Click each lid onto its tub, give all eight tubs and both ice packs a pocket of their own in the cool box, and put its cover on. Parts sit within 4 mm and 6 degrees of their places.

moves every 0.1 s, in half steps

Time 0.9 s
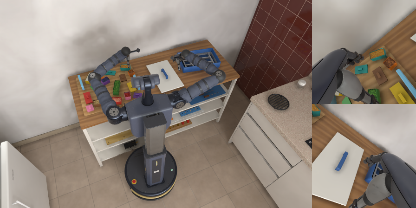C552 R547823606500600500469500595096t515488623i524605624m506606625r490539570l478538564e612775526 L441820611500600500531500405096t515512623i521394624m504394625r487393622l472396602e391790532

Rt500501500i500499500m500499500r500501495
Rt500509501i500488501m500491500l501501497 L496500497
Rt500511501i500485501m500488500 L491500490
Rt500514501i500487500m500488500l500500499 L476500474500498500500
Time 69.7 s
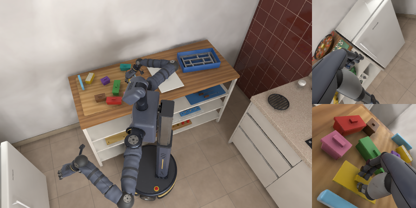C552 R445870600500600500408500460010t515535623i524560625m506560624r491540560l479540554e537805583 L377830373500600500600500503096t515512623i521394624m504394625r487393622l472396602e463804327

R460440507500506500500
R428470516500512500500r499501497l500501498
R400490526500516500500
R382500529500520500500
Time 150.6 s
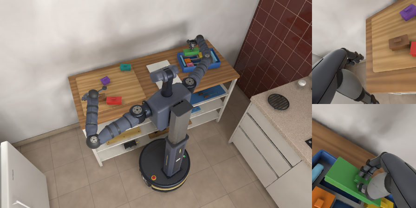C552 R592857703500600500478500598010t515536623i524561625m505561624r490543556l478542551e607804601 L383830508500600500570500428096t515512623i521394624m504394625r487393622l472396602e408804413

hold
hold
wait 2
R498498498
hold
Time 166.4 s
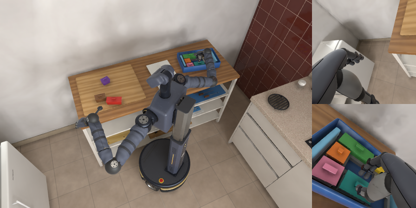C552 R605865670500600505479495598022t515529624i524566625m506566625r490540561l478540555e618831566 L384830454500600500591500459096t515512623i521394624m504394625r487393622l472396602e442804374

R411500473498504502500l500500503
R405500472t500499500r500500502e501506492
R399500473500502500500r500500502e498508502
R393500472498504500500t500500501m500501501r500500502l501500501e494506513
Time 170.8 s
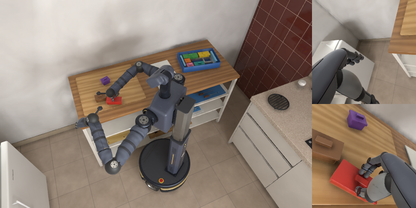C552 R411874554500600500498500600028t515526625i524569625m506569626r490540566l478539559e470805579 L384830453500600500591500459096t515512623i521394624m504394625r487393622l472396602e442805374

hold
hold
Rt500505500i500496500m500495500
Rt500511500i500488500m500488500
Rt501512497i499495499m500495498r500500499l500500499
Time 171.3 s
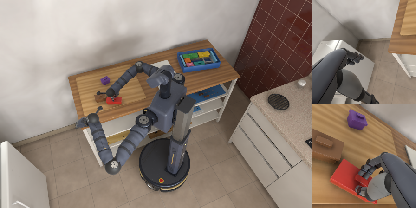C552 R411874554500600500498500600017t515530625i524562626m506562626r490540566l478539559e470805579 L384830453500600500591500459096t515512623i521394624m504394625r487393622l472396602e442805374

Rt502525491i498490496m499491495r500500497l501500497
R500502500t503528488i498488495m499488494
R502486500t503525490r500500497l501501497
R502464502i498488496r500500497
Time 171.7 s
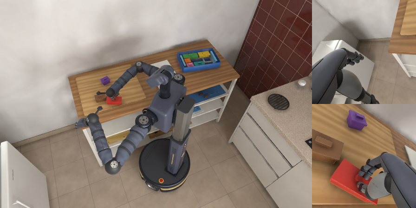C552 R411872554500600500498500600010t515536623i524561625m506561625r490540562l479540556e470805579 L384830453500600500591500459096t515512623i521394624m504394625r487393622l472396602e442805374

R502426502i498487495m500488494r500500497l500500498
R505402505r500500497l500500498e510442510
R520416516e519428517
R540450529r500501497l500501498e531440534
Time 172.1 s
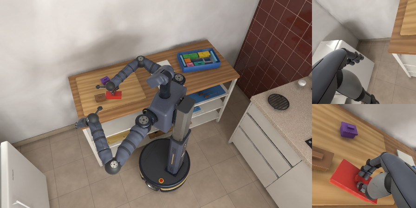C552 R414855556500600500498500600010t515536623i524561624m507561624r490540559l479540553e473793582 L384830453500600500591500459096t515512623i521394624m504394625r487393622l472396602e442805374

R564478551500498500500
R582492569500496500500e568476580
R593498577500496500500i498488496r500501499l500501499e578462576
R598500579e589464574
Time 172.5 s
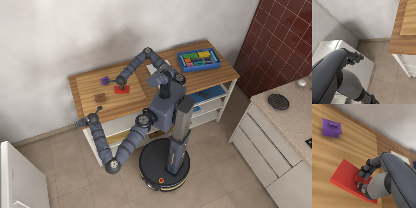C552 R432854571499600500495500600010t515536623i524561625m507561624r490541557l478541552e487785597 L384830454500600500591500459096t515512623i521394624m504394625r487393622l472396602e442805374

R600498580500498498500e597482573
R600498580500496498500r499501499e608494571
R599498584e617498564
R601500588500498500500e630504559
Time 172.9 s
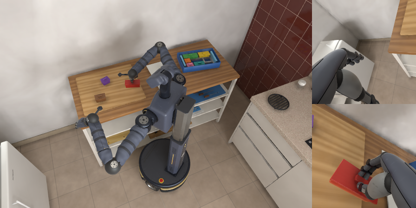C552 R454854589500600500493500600010t515536623i524561625m507561624r490542556l478542551e510783613 L384830454500600500591500459096t515512623i521394624m504394625r487393622l472396602e442805374

R605500589500496500500e646512549
R609498589e658522537
R613498590500498498500e671540523
R616498593500498498500
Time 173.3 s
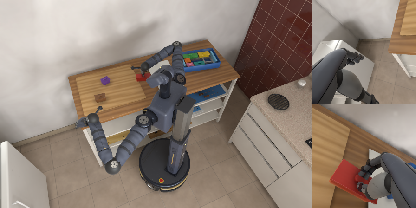C552 R477854609500600500490500600010t515536623i524561625m507561624r490542556l478542551e545788622 L384830453500600500591500459096t515512623i521394624m504394625r487393622l472396602e442805374

R622498594500496498500
R624498592
R627500588502498500500
R630500585502498500500
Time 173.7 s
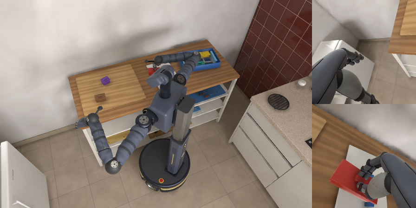C552 R501854627500600500488500599010t515536623i524561625m507561624r490542556l478542551e585806612 L384830454500600500591500459096t515512623i521394624m504394625r487393622l472396602e442805374

R632500581502496500500e623594395
R633500579e593584396
R629500575500496498500e571566405
R628500570e552544418
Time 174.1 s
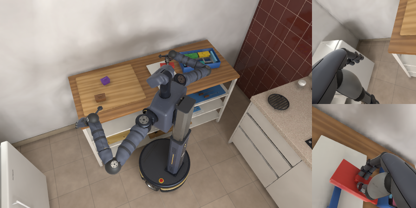C552 R533854646500600499485501599010t515536623i524561625m507561624r490542556l478542551e607824590 L384830454500600500591500459096t515512623i521394624m504394625r487393622l472396602e442804374

R624498568500496498500e538534431
R621498565e525524447
R619498565502498500500e517516460
R617500564502496500500e510508475
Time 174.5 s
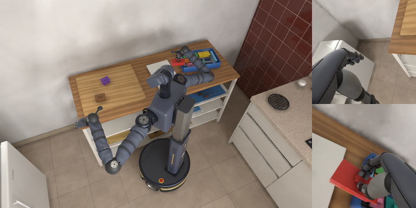C552 R559854661499600499483500599010t515536623i524561625m507561624r490542556l478542551e613829578 L384830454500600500591500459096t515512623i521394624m504394625r487393622l472396602e442804374

R613500562e506504487
R610498559500496498500e502498498
R607498561e496494510
R607498561502496498500e493490519
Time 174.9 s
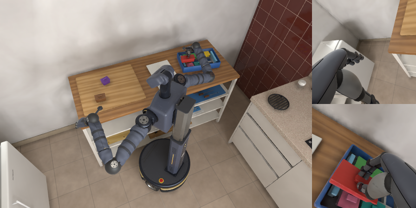C552 R583854674499600499481501598010t515536623i524561625m507561624r490542556l478542551e613829578 L384830454500600500591500459096t515512623i521394624m504394625r487393622l472396602e442805374

R605498560e489486529
R601498560500496498500e484480536
R590500554e479480541
R574504545502498498500
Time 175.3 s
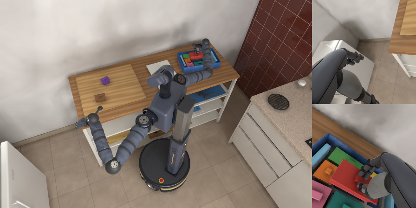C552 R605855686499600499478501598010t515536623i523561625m507561624r490542556l478542551e610825586 L384830454500600500591500459096t515512623i521394624m504394625r487393622l472396602e442805374

R546512528
R522516514
R507510505
hold
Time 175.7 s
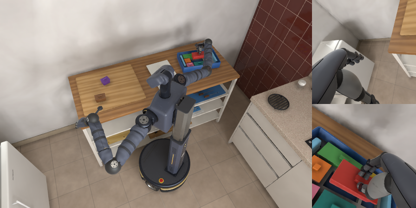C552 R610857689500600500478500598010t515536623i523561625m507561624r490542556l478542551e608824589 L384830454500600500591500459096t515512623i521394624m504394625r487393622l472396602e442805374

hold
hold
hold
R499520496502498502500
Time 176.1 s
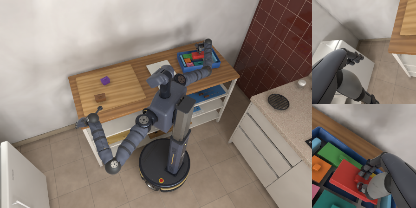C552 R609858689500600501478499598010t515536623i523561625m507561624r490542556l478542551e608824589 L384830454500600500591500459096t515512623i521394624m504394625r487393622l472396602e442805374

R497542493
R499550496502500502500
R500544500
R500534500
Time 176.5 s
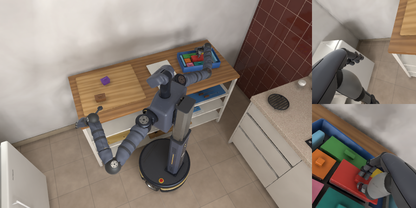C552 R609868689499600501477498597010t515536623i523561625m507561624r490542556l478542551e608828587 L384830454500600500591500459096t515512623i521394624m504394625r487393622l472396602e442805374

R500524500
R500520498
R500518498
R500518500
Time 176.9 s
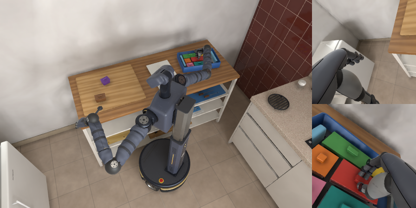C552 R609873689499600501478498597010t515536623i523561625m507561624r490542556l478542551e608830587 L384830454500600500591500459096t515512623i521394624m504394625r487393622l472396602e442805374

R500514500
R498506500
hold
hold
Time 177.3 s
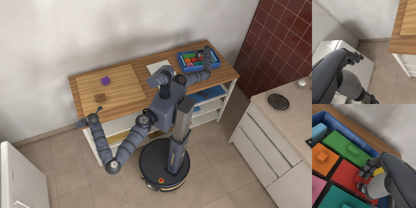C552 R609874689499600501478498597010t515536623i523561625m507561624r490542556l478542551e607830587 L384830453500600500591500459096t515512623i521394624m504394625r487393622l472396602e442805374

hold
Rt501512496i499494498m499494498
R500500500t500499500i500499500m500499500
R500498500t500498500i500501500m500501500
R500492500t500498500i500503500m500503500
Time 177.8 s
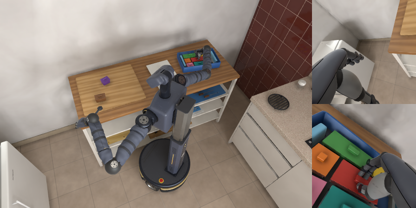C552 R609874689499600501478498597014t515533624i524563625m507563625r490542556l478542551e607830587 L384830454500600500591500459096t515512623i521394624m504394625r487393622l472396602e442805374

R500478498t500497500i500504500m500504500
R495462495t500494500i500505500m500505500r500499502l500499502
R474458485t500494500i500503500m500503500r501497503l500499504
R450462473500498500500t500495500r500499506l500499503
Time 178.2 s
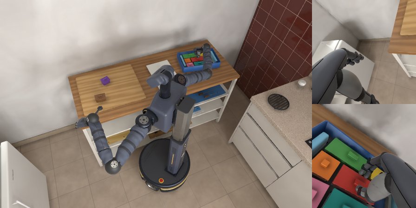C552 R605866687499600502477498597025t515527624i524567625m507568625r490540559l478540554e609829585 L384830453500600500591500459096t515512623i521394624m504394625r487393622l472396602e442805374

R422478456r500500504l501498503e519516461
R396492442m500501500r500499503l501499503e518524456
R383498436t500499501r500500502l501499504e515520460
R380500433500498500500r500500502l500500503e511512469
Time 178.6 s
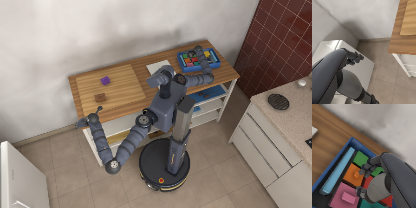C552 R583864674499600502477498597028t515525624i524568625m507568625r490540563l479539558e613832576 L384830453500600500591500459096t515512623i521394624m504394625r487393622l472396602e442805374

R378502433i500501500r500500502l500500502e505508481
R376502432498498502500r500500502e499508494
R375500434498498502500e497502506
R377500435e493498517
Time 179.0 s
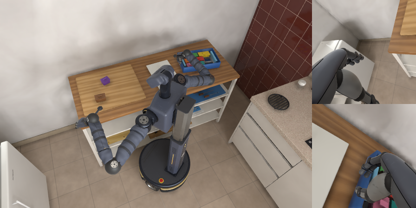C552 R556864659499600502475498597028t515525625i524568625m507568625r490540566l478539560e613834574 L384830453500600500591500459096t515512623i521394624m504394625r487393622l472396602e442805374

R378500433498498500500e487494530
R378498433e480488545
R379498435498498502500e474478558
R379500435e464472571
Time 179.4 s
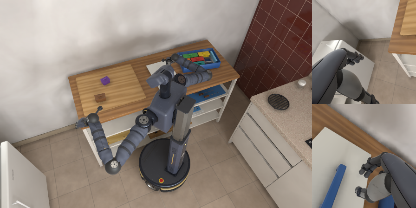C552 R530864645499600501474499597028t515525625i524568625m507568625r490540566l478539560e609831583 L384830453500600500591500459096t515512623i521394624m504394625r487393622l472396602e442805374

R379500435500498502500e451450585
R379498435500498500500e440410601
R380500433e412388611
R378500433
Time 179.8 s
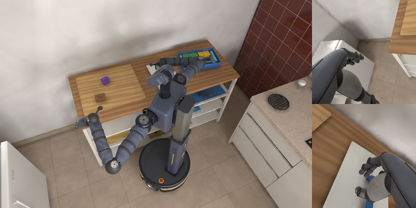C552 R504864630500600501473499596028t515525625i524568625m507568625r490540566l478539560e595814605 L384830454500600500591500459096t515512623i521394624m504394625r487393622l472396602e442804374

R374500432498498502500
R376500432e343438575
R378500433e335450553
R378502431498498502500e332458532
